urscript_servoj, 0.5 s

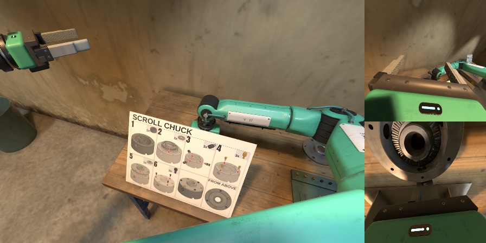R joints 59 42 -81 104 -106 85 82, 506 -177 51, -14 6 -99, -38 -93 0, 19. L joints 52 54 -30 119 -77 39 -9, 577 150 508, 43 -90 -7, -89 -44 14, 110. Torso joints 723. Base. Camera 131 -14 690, 63 -12 -76, -19 -98 0
servoj([1.0316, 0.7329, -1.4103, 1.8075, -1.8520, 1.4781, 1.4370]) # right
rq_move(212) # right
servoj([0.9005, 0.9419, -0.5315, 2.0810, -1.3499, 0.6800, -0.1623]) # left
rq_move(0) # left
set_torso([0.723])
set_base([0.000, 0.000, 0.0000])

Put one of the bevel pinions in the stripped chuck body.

servoj([1.0369, 0.7313, -1.4062, 1.7836, -1.8456, 1.4783, 1.4150]) # right
rq_move(255) # right
set_base([0.000, 0.000, -0.0003])
